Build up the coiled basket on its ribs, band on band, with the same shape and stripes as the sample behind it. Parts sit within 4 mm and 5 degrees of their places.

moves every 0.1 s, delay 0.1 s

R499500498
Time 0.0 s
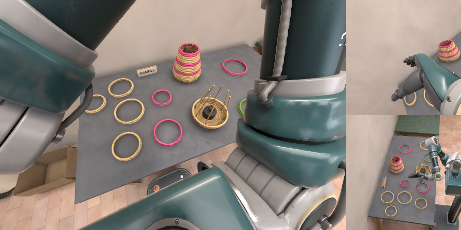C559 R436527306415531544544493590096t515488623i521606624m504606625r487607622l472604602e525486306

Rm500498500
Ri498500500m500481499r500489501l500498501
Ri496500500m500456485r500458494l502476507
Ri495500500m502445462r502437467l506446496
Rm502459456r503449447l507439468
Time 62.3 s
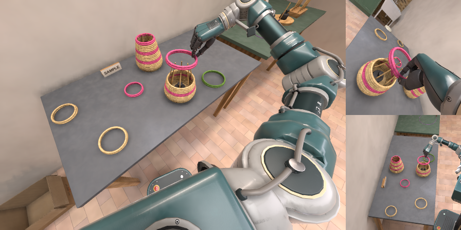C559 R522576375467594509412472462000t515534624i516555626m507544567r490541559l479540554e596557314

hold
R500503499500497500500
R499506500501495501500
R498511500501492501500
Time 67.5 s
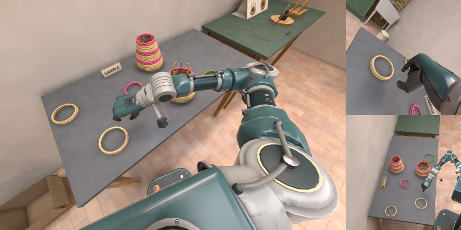C559 R450603306462592510411466468017t515524624i515569625m507544574r490540566l479539559e569573329

R486529486500501500500
R490521490
R495511494
hold
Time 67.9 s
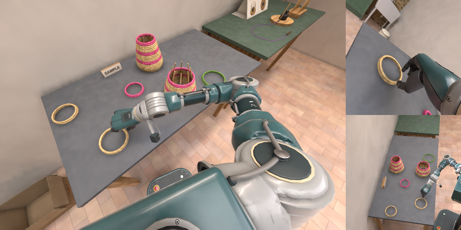C559 R444616300462592510411466469017t515524624i515569625m507544574r490540566l479539559e563584327

hold
hold
hold
R500509499
R500519498t501503500i500498500
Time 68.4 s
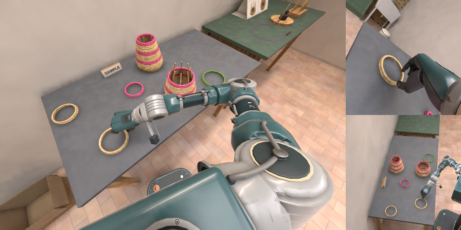C559 R444617300461592510411466469017t515524624i515569625m507544574r490540566l479539559e563585327

R500522498t500502500i500499500
R500520498501500500500t501506499i501495499m500500498r500500498l500500498
R501515499t500504500i500497500m499500500r499500500l500500501
R502509500i500497500r500500501l500500501
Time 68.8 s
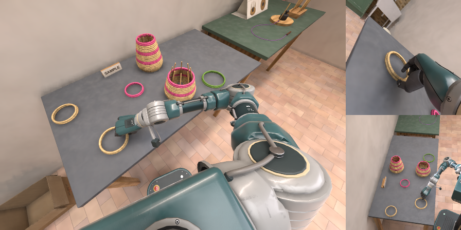C559 R444626300461592511411466469012t515528624i516566625m507543573r490540565l479539559e563589325

R503504500t499502501i499498501m500500501r500500501l500500501
R502502499t500503500i500497500
Rt500504500i500496500
Rt500504500i500495500
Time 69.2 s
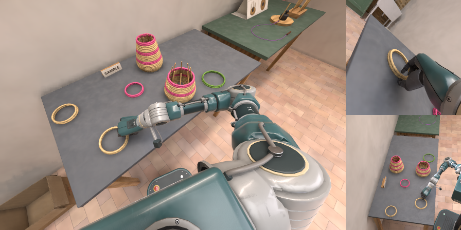C559 R445628300461592511411466469007t515532624i516563625m506543574r490540566l479539560e565590324

Rt500504500i500496500
Rt500504500i500495500
R500500499t500504500i501495500
Rt500501499i500498499
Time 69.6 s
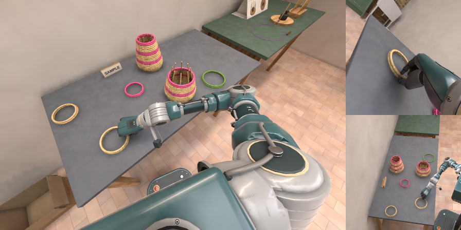C559 R445628300461592511411466469001t515536624i516559626m506543574r490540566l479539560e565590324

Rt501505498i501494497m500500498r500500498l500500498
Rt501506498i501493497m500500497r500500497l501500497
Rt501507498m500500497r500500497
R500501499m500500497r500500497l501501497
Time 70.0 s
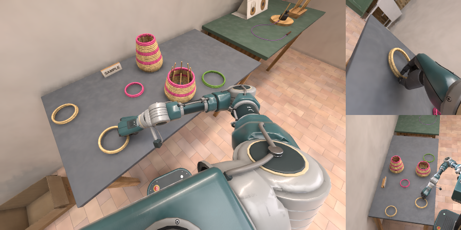C559 R445628300461592511411466469000t515536624i516557625m507544572r490540564l479539557e565590324

Rm500500497r500500497
Rm500500497r500500497l500500498
Rm500500497r500500497l500500498
hold
R499495499m500500497r500501498l500501498
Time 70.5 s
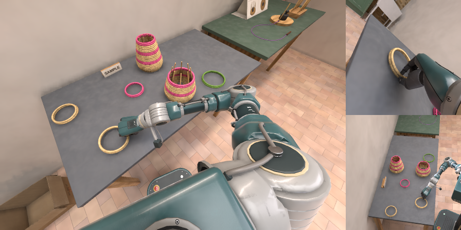C559 R445628300461592511411466469000t515537624i516557625m507544568r490540560l479540554e565590324

R499486499e500490506
R502473502
R508462508m500501498r500501499l500501499
R515456514
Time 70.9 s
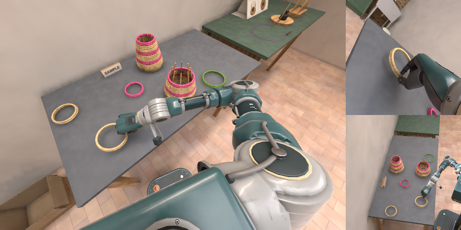C559 R446620301461592511411466469000t515536624i516557625m507544565r490541558l478541552e565586326

R521454519
R524454522500499499500r499501499
R524454523
R524454523500499499500
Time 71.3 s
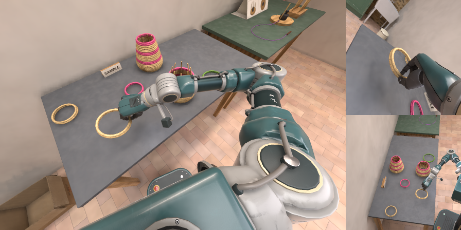C559 R455601310462592511411467468000t515536624i516557625m507545564r490542557l478542552e574569327

R524455523500499499500
R526457525500498499500
R528460527500498498500
R531465529
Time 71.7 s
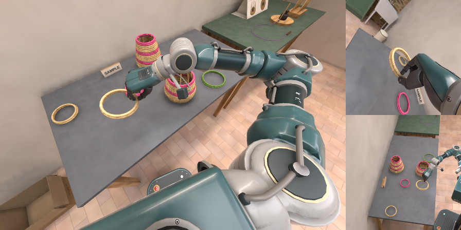C559 R467582321463592511411468466000t515536624i516557625m507545564r490542557l478542552e585558323

R534472531500499499500
R537480534500499499500
R539488536500499498500e517496485
R539495537
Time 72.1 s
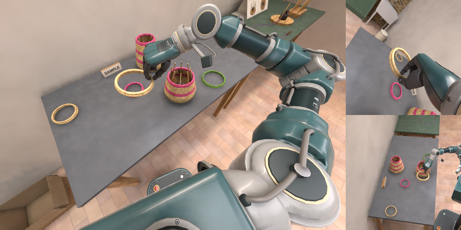C559 R482571336464593510412469465000t515536624i516557625m507545564r490542557l478542552e593555317

R539500537500499499500
R539503536500499499500
R538504535501499498500
R536505534
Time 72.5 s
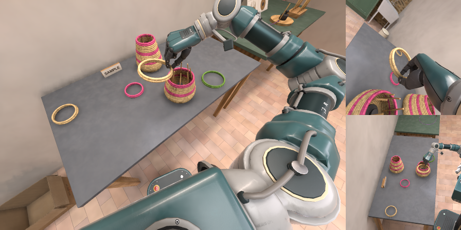C559 R498572352464593510412470464000t515536624i516557625m507545564r490542557l478542552e598555312

R534506532
R533507531500499499500e498499503
R533507529
R529506526501499498500
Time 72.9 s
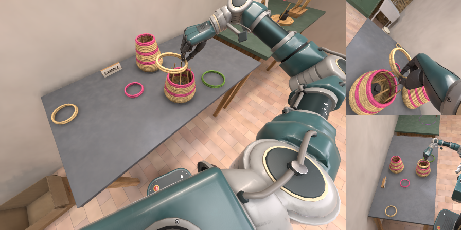C559 R513574367465593510412471462000t515537624i516557625m507545564r490542557l478542552e598555311

R522505520
R513504512
hold
hold
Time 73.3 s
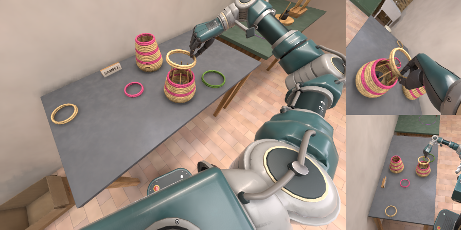C559 R521576375466594510412472462000t515537624i516557625m507545564r490542557l478542552e597555313

R499499498
hold
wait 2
R499498499
hold
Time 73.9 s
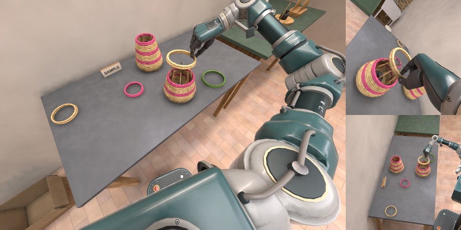C559 R521576375466594510412473462000t515537624i516557625m507545564r490542557l478542552e597555313

hold
hold
R498502499500498500500
R497506500501495499500
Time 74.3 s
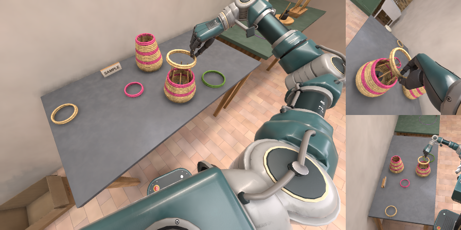C559 R521576375466594510412473461000t515537624i516557625m507545564r490542557l478542552e596555313

R497510502501493499500
R497513502502492499500
R498521501502494499500
R499528500501497499500
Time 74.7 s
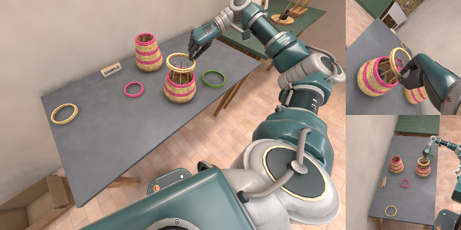C559 R520581376466594509416474452000t515537624i516557625m507545564r490542557l478542552e593557316

R500527499500499499500
R499520498
R499514498
R499511498t501505499i501496499
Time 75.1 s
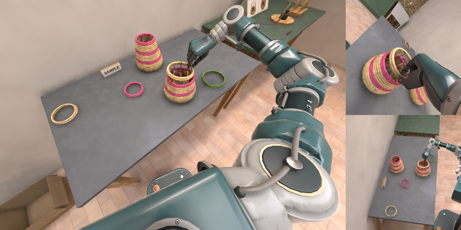C559 R520591376467594508417475451000t515537624i516557625m507545564r490542557l478542552e593560316

R500506499t500502500i500499500
R500503499t500499500i500501500
R500501499t500499500i500501500
R500500499t500498500i500502500
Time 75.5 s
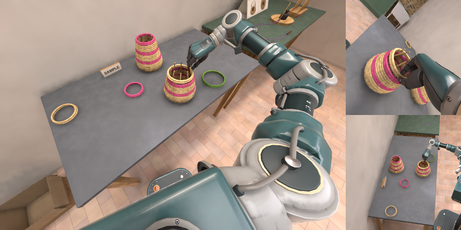C559 R520594376467594509416475451001t515536624i516559625m507545564r490542557l478542552e593561316

Rt500497500i499502500
Rt500497500i499503500
Ri499502500
Ri500501500
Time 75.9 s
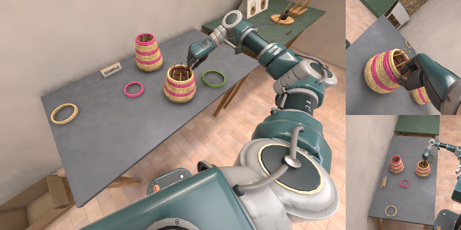C559 R520594376467594509417475451006t515532624i515561625m507545564r490542557l478542552e593561316

R500498499
R501492499e499495502
R504485501t500499500m500500502r500500502l500499502e499493502
R513479506i500501500m500498503e498492503
R522476510m500499503
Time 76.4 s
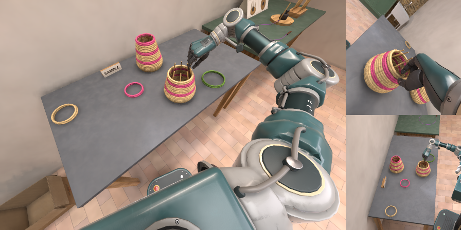C559 R521591377467594508417475451006t515532624i516561625m507545564r490542557l478541552e593560316

R520466510500501500500t500499500i500501500m500499505r500500503l501498503
R509459505500502501500t500497500i499503500m500500505r500501503
R485462496501503501500t500493500i499506500m499500505r500498505l501499503
R462473488501504501500m499500504l501499502
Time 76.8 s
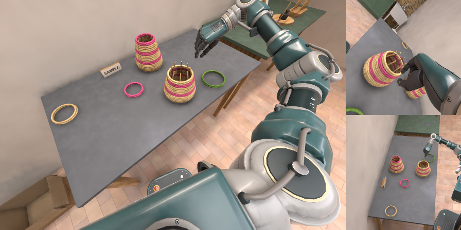C559 R528578381466594509416474452008t515530624i515563625m507543570r490542561l478539556e592556317

R449485484500504501500i500504500r500498504l500500502e495496505
R445493483500504501500m500500502r500500502l500500502
R445497483501503501500
R445499482501503501500
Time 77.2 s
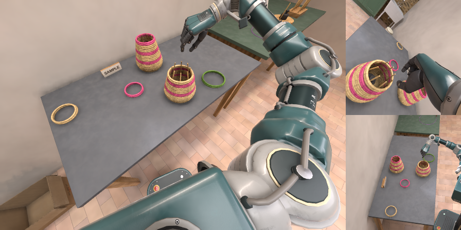C559 R510570375466593511414474457017t515524624i515569625m506543574r490540565l478539558e590554319

R445500482500504502500
R444500482500504502500l500500501e483500512
R444500483501503502500e479498514
R445499483501503502500e477499514
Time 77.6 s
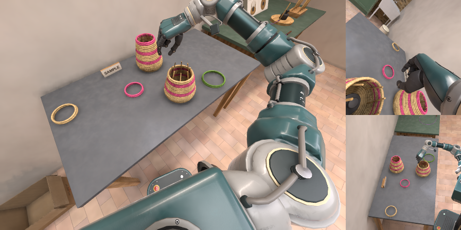C559 R487570368466593513412473461017t515524624i515569625m506543574r490540566l478539559e583555324

R445500483501503501500e475500514
R445500482501503501500e471496515
R445499482501503502500
R445498483500504502500
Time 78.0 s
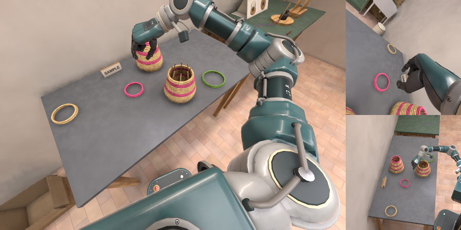C559 R464570361465593515411472465017t515524624i515569625m506543574r490540566l478539560e572553330

R445500483500504501500
R445500483501503501500e462493512
R445500483501503502500e461492509
R446500483501504502500e460492507
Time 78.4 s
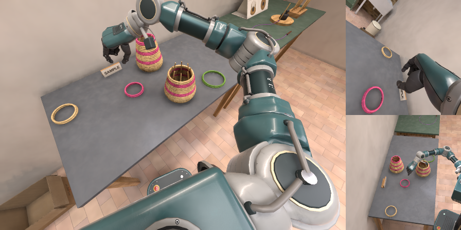C559 R441570354465592517409471469017t515524624i515569625m506543574r490540566l478539560e556551336

R447505483501504501500e457494505
R448509484501503501500e456497503
R451515485501503501500e458500500
R454520485501504502500e461503499
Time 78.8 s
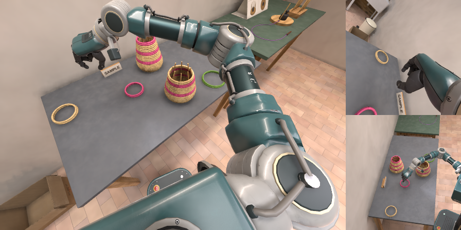C559 R418573347464591519409470473017t515524624i515569625m506543574r490540566l478539560e538549338

R458526487e463509497
R462528488501503501500e465511496
R466534490501503501500e469515494
R468533490501503501500
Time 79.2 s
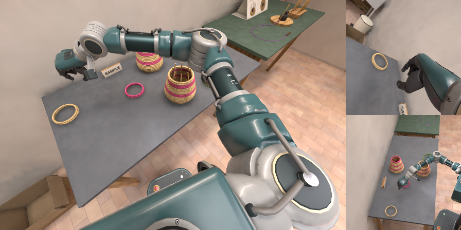C559 R400583341464591521408468477017t515524624i515569625m506543574r490540566l478539560e522551337

R470534490501503501500
R470535490
R471535490500502501500
R471535490500503501500
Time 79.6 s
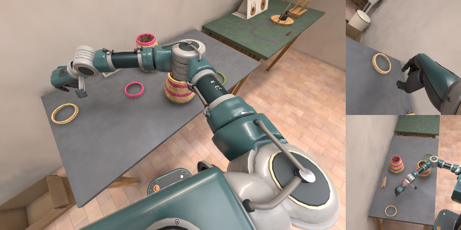C559 R387597337463590523407467480017t515524624i515569625m506543574r490540566l478539560e509557333

R471535490501503501500
R471533491501502501500e469519481
R477527492501502501500e474514483
R484519494
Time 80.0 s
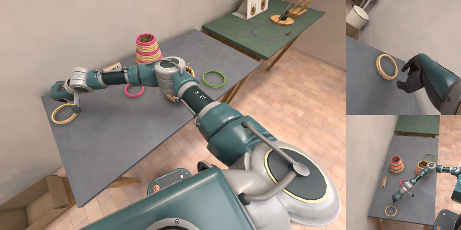C559 R374612333463590524407466484017t515524624i515569625m506543574r490540566l478539560e497566326

R493510497
R498503499
hold
R501499498
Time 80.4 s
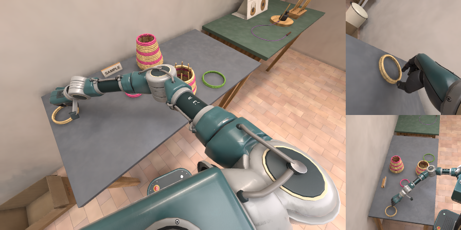C559 R370617332463590525407466485017t515524624i515569625m506543574r490540566l478539560e492569322

hold
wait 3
R501500499
R502500499
hold
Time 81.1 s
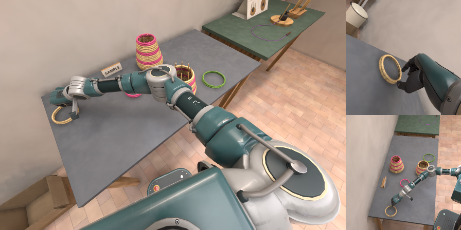C559 R370617332463590525407466485017t515524624i515569625m506543574r490540566l478539560e492569322

hold
hold
R499509497
R498518496t500502500i500498500
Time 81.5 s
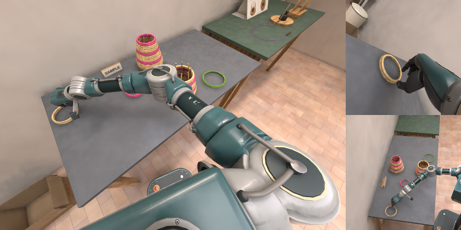C559 R370617332463590525407466485017t515524624i515569625m506543574r490540566l478539560e492569323

R499522496
R500519497t501506499i501494499m500500498r500500498l501501498
R502514498t500504500i500496500m500501500r500500501l501500500
R503508499i500496500m500500501r500500501
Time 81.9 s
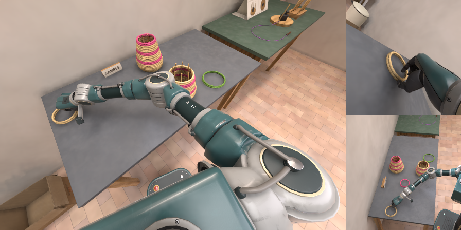C559 R370626331463590525407466485012t515528624i516566625m506543573r490540565l479539559e491574320

R504504500t500502501i500497501m500500501r500500501l500500501
R503502499t500503500i500496500
R502501499t500503500i500495500
R501501499t500503500i500494500
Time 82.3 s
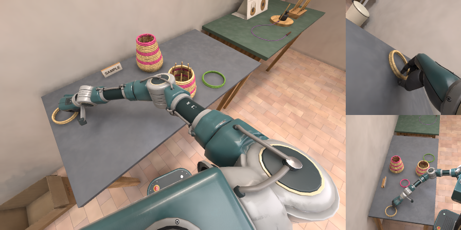C559 R370628331463590525407466485006t515532624i516562626m506543574r490540566l479539560e492576320

Rt500503500i500495500
Rt500503501i501494500
Rt501500500i500497499
Rt501504498i501493497m500500498r500500498l500500498
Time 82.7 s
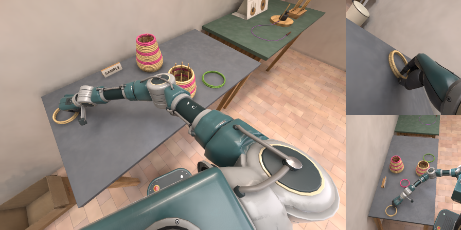C559 R371628331463590525407466485001t515535625i516557626m506543574r490540566l478539560e492576320

R501499499t501506498i501492497m500500497r500500497l501500497
R501491498t501507498i501492498m500500497r500500497
R502480499t501505499i501495499m500500497r500500497l501501497
R511468502i501497499m500500497r500500497
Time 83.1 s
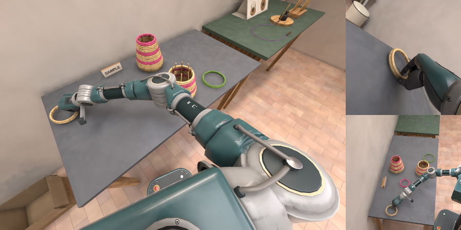C559 R371626331463590525407466485000t515535624i516555626m506544571r490540563l479539557e492575321

R521461504500499500500m500500497
R532459508500498500500i500497499r500501498l500500499
R539461509500497499500i500496499r500501499
R542462510500497499500i500495499
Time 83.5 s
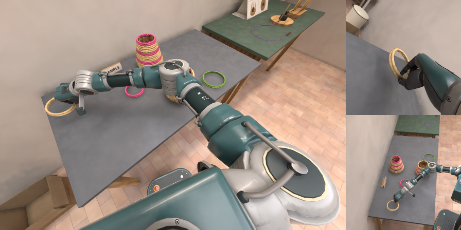C559 R381610334463590524407466483000t515535624i516556626m506544568r490541560l479540555e502568328

R541462510500497499500t501506498i501494498m500500499r500501499
R541462510500497499500t500507498i501493498l500501499
R541462510500497499500t500508498i501492498m500501498r500501498
R541462510499497499500t501508498m500501498l500501498e539477508
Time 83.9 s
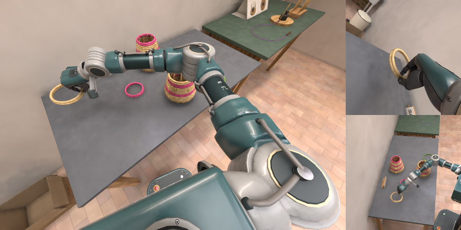C559 R398594339462590524408467479000t515535624i516555626m506544567r490542559l478541554e519559336

R541463510499497499500m500501498r500501498
R543465511500496498500i501493497
R545468512500496499500
R548475512500497499500
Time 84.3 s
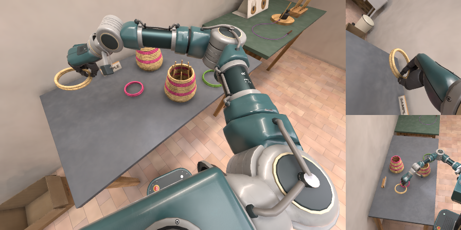C559 R416577344462590522409468474000t515535624i516555626m506545565r490543557l478541552e536549338

R551481513500497499500e543498496
R552487514500497499500
R553492514500497499500
R554498513499497498500
